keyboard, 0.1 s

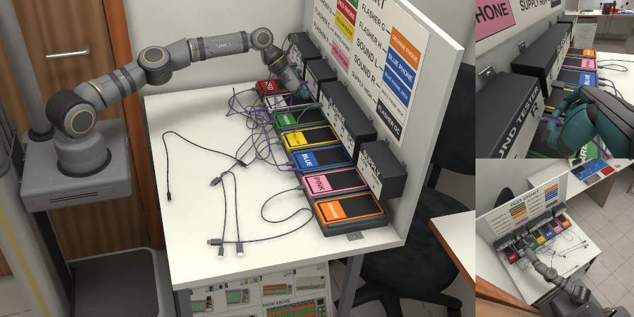R 197 838 1281, 62 73 30, 14 27 -95, 0, tips 15 30 90, 16 46 92, 5 38 53. Base. Camera 1760, -1 65 76, 100 1 0

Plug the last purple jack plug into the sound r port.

> d1 f1 s1 l1 thumb 0 2 -1 index 0 -1 -1
